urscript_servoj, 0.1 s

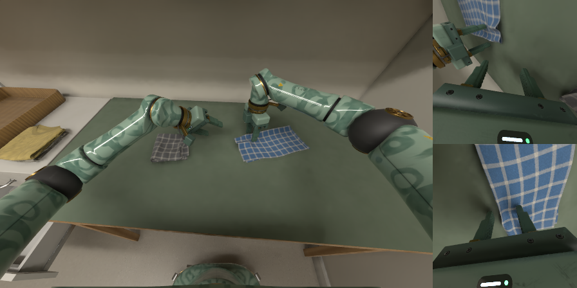R joints 92 21 -84 67 -134 110 85, 608 -145 818, -6 -1 -100, -97 -25 6, 46. L joints 64 29 -54 100 -135 69 38, 586 15 873, 35 -67 -65, 9 72 -69, 65. Torso joints 223. Base. Head 0 50. Camera 195 0 1252, 64 0 -77, 0 -100 0
servoj([1.6027, 0.3707, -1.4631, 1.1675, -2.3383, 1.9229, 1.4851]) # right
rq_move(149) # right
servoj([1.1233, 0.5017, -0.9417, 1.7489, -2.3476, 1.2083, 0.6701]) # left
rq_move(104) # left
set_torso([0.223])
set_base([0.000, 0.000, 0.0000])
set_head([0.0003, 0.8743])

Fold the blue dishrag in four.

servoj([1.5973, 0.3706, -1.4629, 1.1673, -2.3395, 1.9179, 1.4875]) # right
set_base([0.000, 0.000, -0.0002])
